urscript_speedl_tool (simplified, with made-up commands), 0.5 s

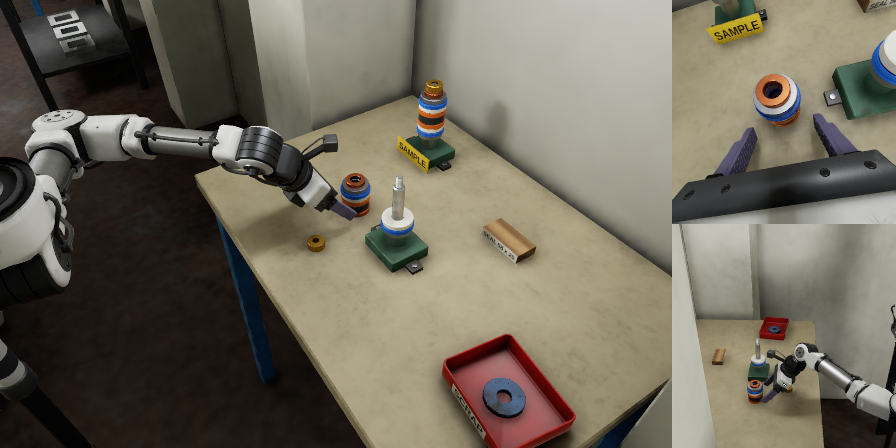R -26 677 770, 53 79 32, 51 0 -86, 79. Base. Camera 716, -3 69 72, 100 4 0

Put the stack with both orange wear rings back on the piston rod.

speedl(in_tool([0.029, -0.002, 0.079, 0.00, 0.00, 0.00]), a=5)
rq_move(89)
set_base([0.000, 0.000, 0.000])
